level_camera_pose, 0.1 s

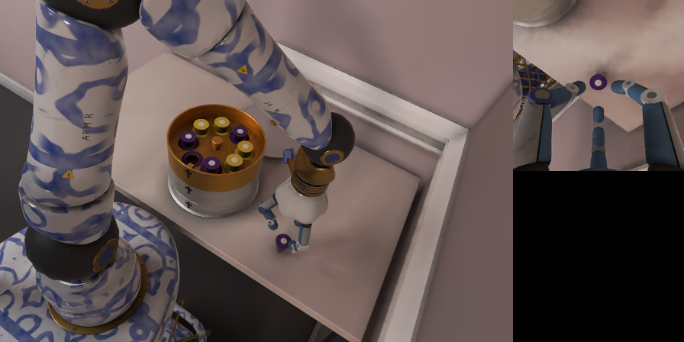R 145 580 343, 0 100 0, 96 0 -29, 43, tips 0 -29 146, 25 15 147, -26 15 147. Base. Camera 664, 11 77 63, 99 -14 0
R536645336500600500596500471043t500500500i500500500m500500500 B500500500

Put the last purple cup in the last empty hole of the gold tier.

R537651335501600500596499474043
